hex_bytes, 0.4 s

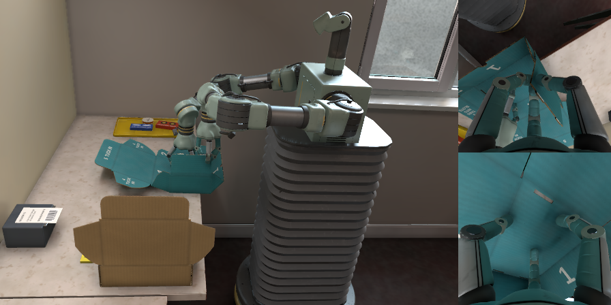R -114 830 1469, 1 100 0, 100 -1 8, 80, tips 0 -48 147, 41 24 146, -42 24 147. L -22 715 1321, 1 99 -11, 8 -11 -99, 0, tips 0 10 142, 6 -3 141, -3 -3 140. Base. Camera 1627, 4 46 89, 100 -8 0

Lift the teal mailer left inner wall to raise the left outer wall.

80B7FF8028008008006938008008008108028098108047FE8009B58289C37F57FCFFF8009348CA97473D9486AE731941800800800
